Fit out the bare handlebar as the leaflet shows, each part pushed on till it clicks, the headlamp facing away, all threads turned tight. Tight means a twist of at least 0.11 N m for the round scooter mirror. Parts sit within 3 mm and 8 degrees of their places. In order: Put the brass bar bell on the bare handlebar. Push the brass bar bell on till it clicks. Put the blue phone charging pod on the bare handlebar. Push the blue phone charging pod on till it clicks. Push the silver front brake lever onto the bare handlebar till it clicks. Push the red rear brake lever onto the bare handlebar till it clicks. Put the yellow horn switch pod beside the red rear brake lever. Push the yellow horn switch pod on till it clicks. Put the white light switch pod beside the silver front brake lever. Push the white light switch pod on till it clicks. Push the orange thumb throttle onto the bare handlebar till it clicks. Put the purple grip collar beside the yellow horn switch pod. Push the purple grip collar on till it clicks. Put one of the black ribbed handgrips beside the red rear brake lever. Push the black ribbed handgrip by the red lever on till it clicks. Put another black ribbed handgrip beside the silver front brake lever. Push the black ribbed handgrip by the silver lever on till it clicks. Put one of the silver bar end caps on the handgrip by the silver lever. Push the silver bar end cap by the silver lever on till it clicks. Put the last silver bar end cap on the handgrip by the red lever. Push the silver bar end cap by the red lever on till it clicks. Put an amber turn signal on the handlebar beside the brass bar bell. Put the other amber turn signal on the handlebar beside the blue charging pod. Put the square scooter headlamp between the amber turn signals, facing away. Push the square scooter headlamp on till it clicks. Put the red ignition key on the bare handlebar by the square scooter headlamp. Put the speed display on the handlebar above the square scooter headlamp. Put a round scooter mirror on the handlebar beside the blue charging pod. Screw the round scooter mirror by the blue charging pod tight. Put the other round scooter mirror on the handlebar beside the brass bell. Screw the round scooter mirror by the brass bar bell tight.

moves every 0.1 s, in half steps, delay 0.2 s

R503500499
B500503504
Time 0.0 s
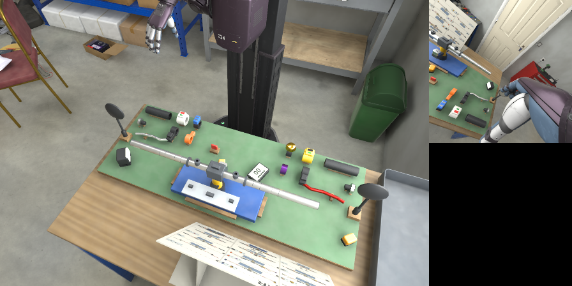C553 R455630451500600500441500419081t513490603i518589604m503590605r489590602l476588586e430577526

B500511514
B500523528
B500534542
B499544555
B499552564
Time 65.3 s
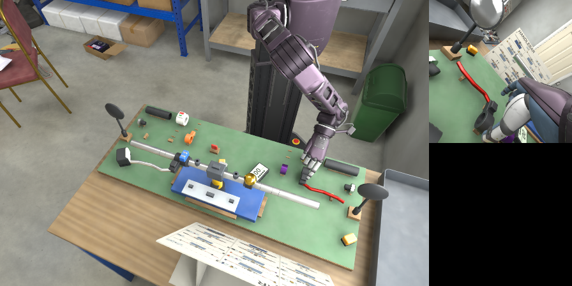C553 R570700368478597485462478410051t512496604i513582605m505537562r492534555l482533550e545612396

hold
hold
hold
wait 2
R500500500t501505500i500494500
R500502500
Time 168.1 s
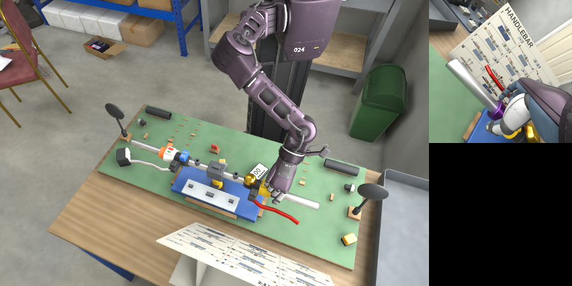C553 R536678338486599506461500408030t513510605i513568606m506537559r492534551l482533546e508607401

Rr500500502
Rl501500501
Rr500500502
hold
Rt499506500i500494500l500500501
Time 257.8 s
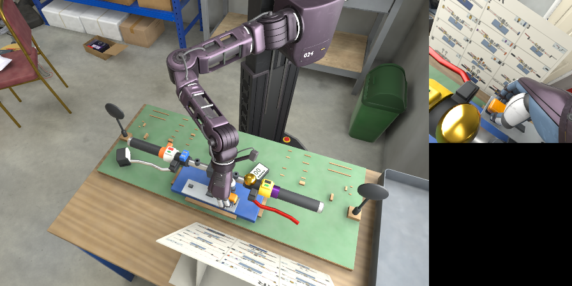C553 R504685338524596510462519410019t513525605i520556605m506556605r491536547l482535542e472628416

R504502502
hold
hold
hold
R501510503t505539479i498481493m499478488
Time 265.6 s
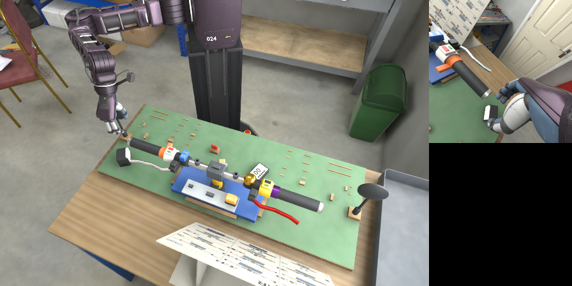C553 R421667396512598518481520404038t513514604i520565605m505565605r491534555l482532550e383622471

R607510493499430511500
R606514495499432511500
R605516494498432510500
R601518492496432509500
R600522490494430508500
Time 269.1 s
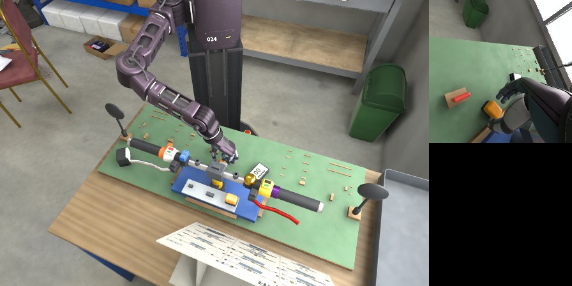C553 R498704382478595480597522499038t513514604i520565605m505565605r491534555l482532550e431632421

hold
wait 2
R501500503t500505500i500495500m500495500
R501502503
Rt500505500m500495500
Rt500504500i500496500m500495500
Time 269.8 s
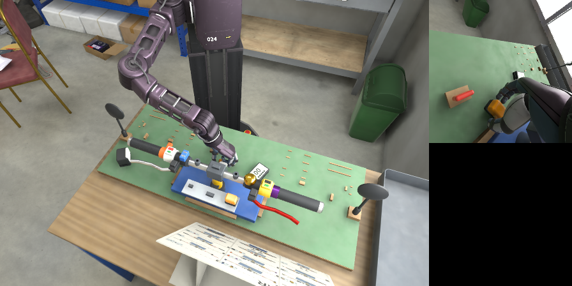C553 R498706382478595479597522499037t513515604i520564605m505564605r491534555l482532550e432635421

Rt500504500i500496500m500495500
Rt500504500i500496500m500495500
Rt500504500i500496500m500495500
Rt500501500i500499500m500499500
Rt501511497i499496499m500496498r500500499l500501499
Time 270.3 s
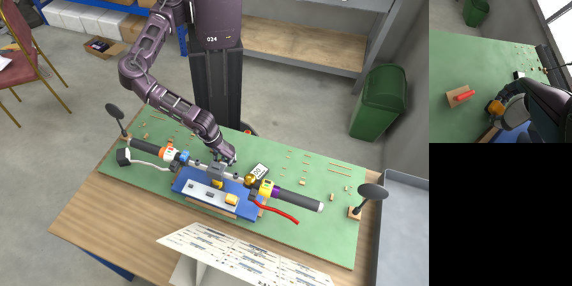C553 R498707382478595479597522499023t513521605i520557605m505555606r491534555l482532550e432635421

R501496503t502523492i498491497m500491495r500500498l501500498
R498480504498504499500t503530488i498486496m499487494
R493460506498512499500t503527489i498486495m499486494r500500498l501500498
R479436512500526500500t502527489i498485495m499485494r500500498l501500498
R465420519502540501500r500500498e458440513
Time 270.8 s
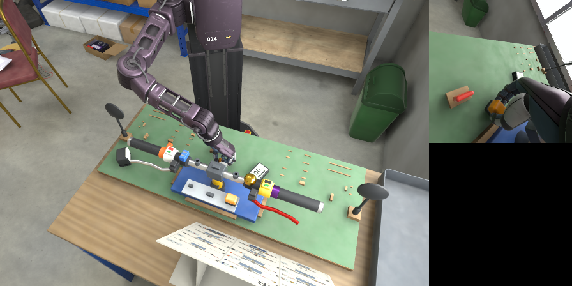C553 R497705382478595479598522497019t513524604i520556605m505555605r491534553l483532548e431634421

R455414521500552500500r500500498l500500498e449438523
R452416517500558500500
R452418513500562500500r500500498l500500498
R454420505502564501500
R456424495502564501500r500501498l500501498
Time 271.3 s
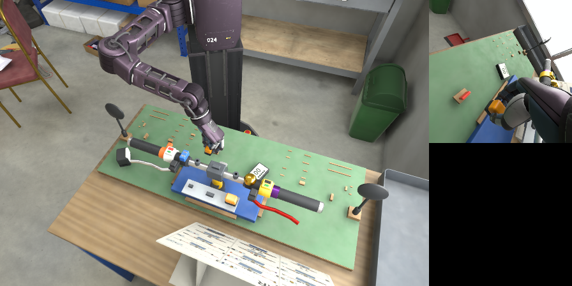C553 R485683386472595491586521455019t513524604i519556605m504555605r492534550l482533545e419620427

R461428484502562501500
R466432469500560500500
R470438455502560501500e520454496
R476444442501560503500r500501499l500501500e536444490
R482452432499560502500e551440486
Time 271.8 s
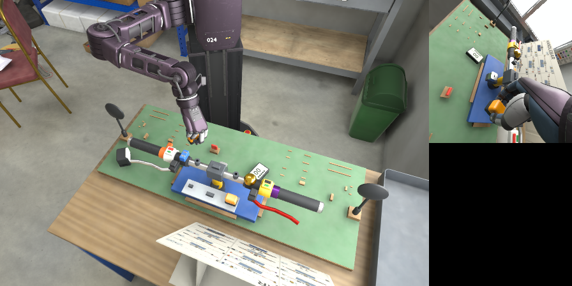C553 R476667382471596506555522419019t513524604i519556605m504555605r492534549l482534543e416612429

R489468426499558502500e562458481
R494482424500554500500e568472479
R497502432499546502500e567494474
R500516440497540501500e561514474
R502538450497538501500e558532472
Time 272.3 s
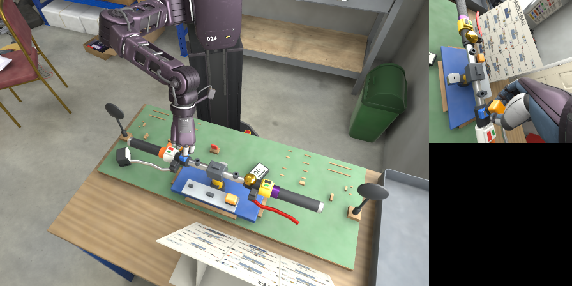C553 R472658365478595521509523403019t513524604i519556605m504555605r492535548l482535543e429601425

R503558455500540500500e562544472
R504580464499542502500
R506590474497540501500
R504584486497532501500
R503562495498520499500
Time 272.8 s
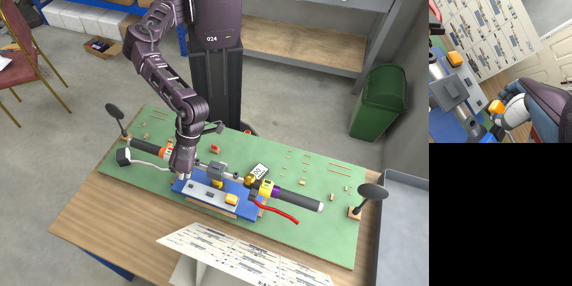C553 R473672353485595527475523406019t513524604i519556605m504555605r492535548l482535543e445609419

R502532501500510500500t501527489r500501499l500501499
R502510501
R504500502
hold
hold
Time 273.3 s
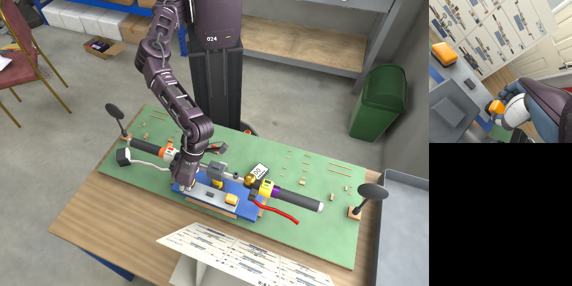C553 R473683351489595529463523410019t512524604i519556605m504555605r492536547l481535542e451619417

hold
R504500502492502503500
R506502501487504505500
R506504501489502504500
R504504502
R503504504
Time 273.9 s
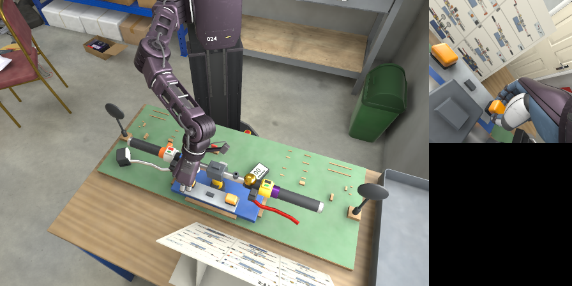C553 R474683351488596524461518410019t511524604i519555605m504555605r492536547l481536542e451618417

R501504503
R501504503
R501506503
R503506504
R504506502
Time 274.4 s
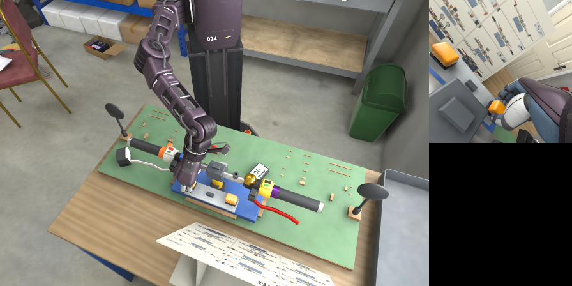C553 R474685351488597523461516409019t511524604i519555605m504555605r492536547l481536542e451619417

hold
R503502504
hold
hold
hold
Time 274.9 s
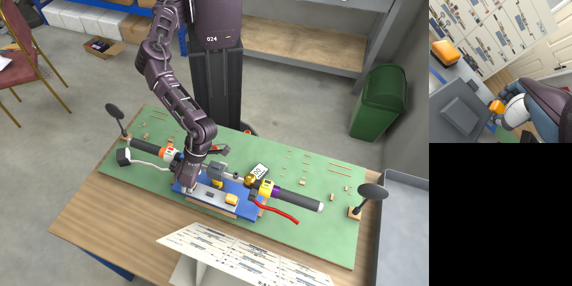C553 R474686351488597523461516409019t511524604i519556605m504555605r492536547l481536542e451620417

R503508504t506537480i498479492m500479489l500500501
R503516504500502500500t507541476i498477490m500477487
R503520504t507543474i497475489m500476486
R503524504i495477490m501476487
R505530504t508544473i493479491m500477488
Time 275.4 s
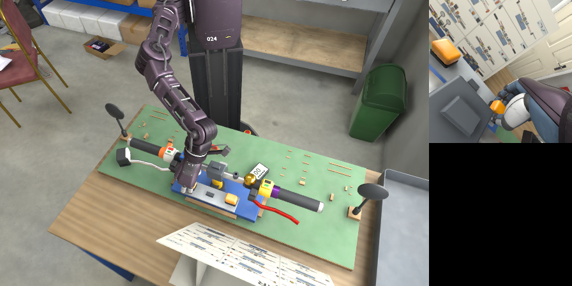C553 R474687351488597522460516410018t511524604i524554605m504554604r492536547l481536543e452620416

R502532505t509544472i496478490
R500532504
hold
hold
hold
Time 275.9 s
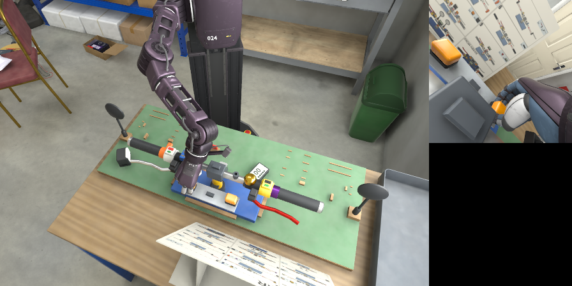C553 R474687351487597521460515409018t510523604i522553604m504554604r492536547l481536543e452622416

R502516505t509543476i495480492m500479490
R502502505t508540479i495482493m500481491e496492500
R505496504t507537482i494484494m500482492e497490501
R505492504t505535483i494485494m501483492e499488502
Rt506534485m502483493
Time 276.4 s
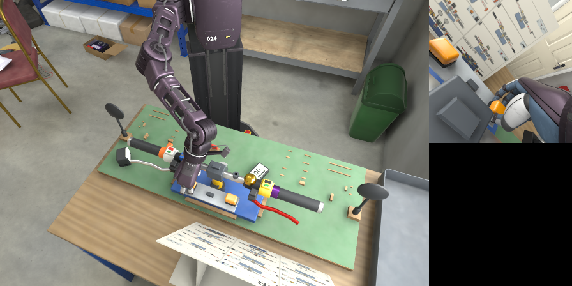C553 R474687351488597523460516410018t511523604i521554605m503554605r492536547l481536543e452620417

Rt505532486i498484494m499484493
Ri497485495
R505494504t504531487
Rt504530487i497485495
hold
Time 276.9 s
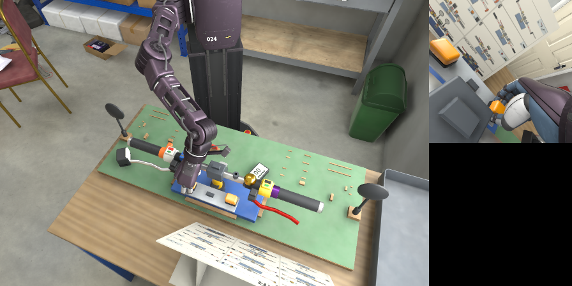C553 R474687351488597523460516410019t511524604i521555605m504555605r492536547l481536543e452619417

Rt504529488
R503494504i497485495
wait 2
R503492504t502516496i499493498m501492497
Rt501500500i501500500m500499500
R503490504t500498500i501502500m500502500
R504486502t500496500i500504500m499504500
R503474499t500490499i500509499m500509499r500500501l500500501
R500460496t501490499i499510499m500511499r500500503l501497503
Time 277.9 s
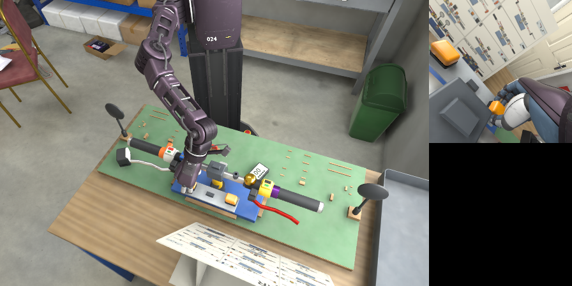C553 R474685351488597523460516410024t511521605i521558606m504558606r492536547l481536543e452619417

R491448496t501494500i499506500m501506500r500499503l500499503
R478444500500498500500t501498500r500498505l501498505
R457444511r500499503
R440448518498496499500t501501500r500500503
R420456524498494499500r500500502e416458529
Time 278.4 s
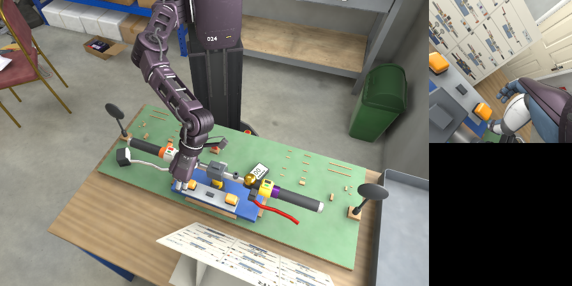C553 R471675350488597523461516409041t512512604i520566605m505566605r492535552l482533548e450614417

R406466531499490497500l500500501
R391482539500486496500r500500501
R382496544498482495500r500500501
R378510548496478494500
R381522554497474492500r500499501
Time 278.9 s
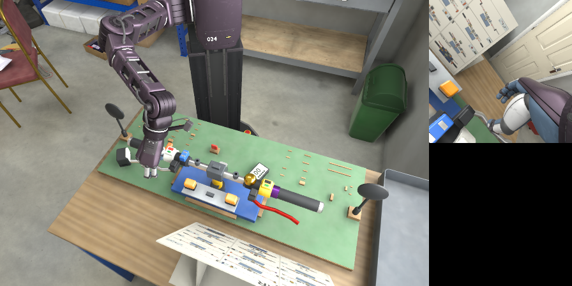C553 R448667357488597520469516406040t512513604i520566605m505566605r492535554l482533550e427606425

R389532561498472490500
R400540566498470490500
R415546573497468488500
R427552580499468488500
R445558584499470488500
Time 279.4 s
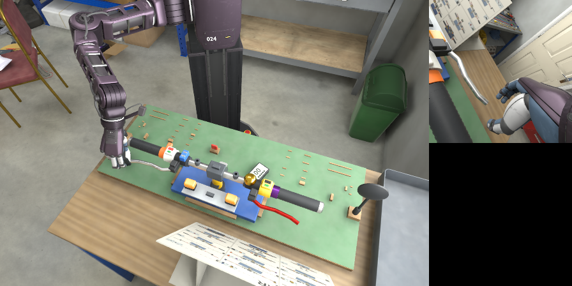C553 R420674370492598515494515401040t512513604i520566605m505566605r492534555l482533550e399612444

R458562584500472491500
R473558567501478494500
R486546544500486496500
R497528521501494498500
R501512507
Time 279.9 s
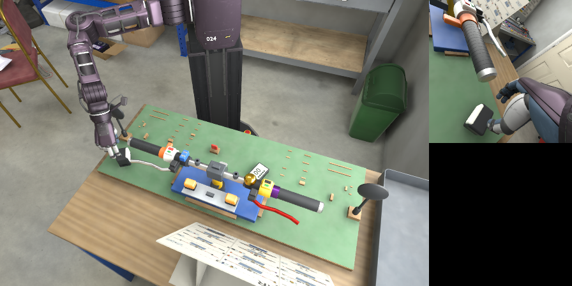C553 R408690390497599513519513403040t512513604i520566605m505566605r492534555l482533550e384624468

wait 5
R503498499
hold
hold
hold
R504506502t500488500i500512500m500512500
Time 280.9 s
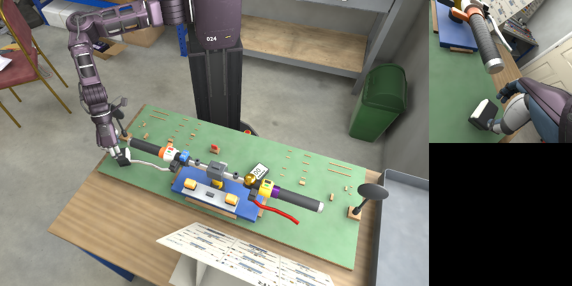C553 R407691390497599513519514403040t512513604i520566605m505566605r492534555l482533550e384624468

R504514502t500486500i500514500m500514500
R504518502t500488500
R504516502
R503516504501502503500
R502514501
R502514501
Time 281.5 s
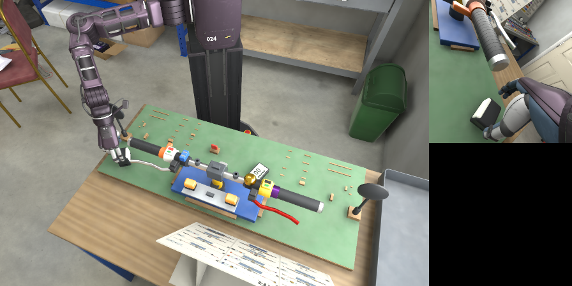C553 R408695391497599513519514403068t512499604i520580605m505580605r492534555l482533550e385625467

R502516501
R502516501
R502516501
R502516501
R501516503
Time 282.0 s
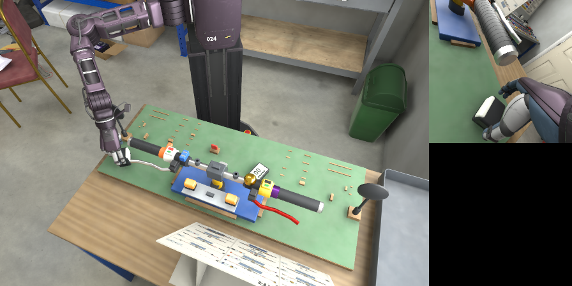C553 R408699391496599514519514403068t512499604i520580605m505580605r492534555l482533550e385625465

R502516501
R502514501
R502508501
R502502501
hold
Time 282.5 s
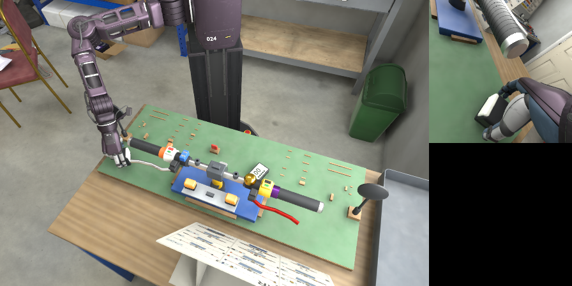C553 R408703391496599514518514403068t512499604i520580605m505580605r492534555l482533550e386626464

hold
R502500501t500506500i500495500m500495500
R502502501501498498500
Rt500506500m500495500
Rt500505500i500496500m500495500
Rt500506500i500495500m500495500
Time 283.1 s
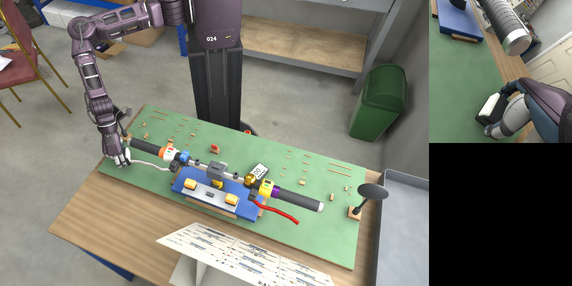C553 R407704391497599514519515403059t513504604i520575605m505576605r492534555l482533550e386626464

Rm500495500
Rt500500501i500495500m501500500
Rt501511500m500495499r500500499
Rt501523497i499491499m500490498r500500498l500500498
R501496503t502533493i499486499m500485497r500500497l501500498
R503478504500502500500
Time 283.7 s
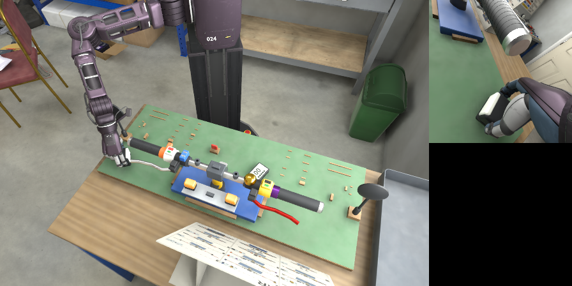C553 R407704391497599514519515403052t512507605i520571605m505571605r492534555l482533550e386626464

R508456506500506500500t502531492i499483498m500483496r500500498l501501498
R519430516500516500500r500500498
R527412528500526500500m499483496r500500498l500500498
R536402537500538500500
R543404540500546500500t503530493r500500498l500500498
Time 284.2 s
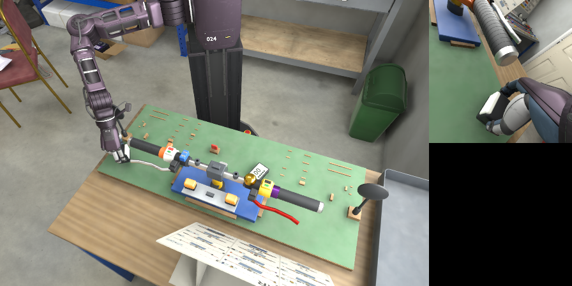C553 R410694393498599514512514402049t512510604i520571605m506571605r492534551l483534547e384625470

R546416537500550500500
R548434534500548500500
R547458527500540500500r499501498l500501499
R547482522502534501500
R555508515503536499500e517476455
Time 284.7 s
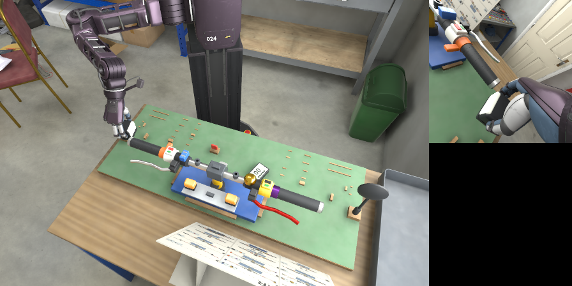C553 R419674401503599513477513404049t513510605i520571605m505571605r492534549l482533545e383624473

R561528511503542499500e526460435
R566544505500552500500r500501499l500501499e545442410
R567556503500558500500e567442392
R572564498500562500500e588452380
R572570497500562500500e600474382
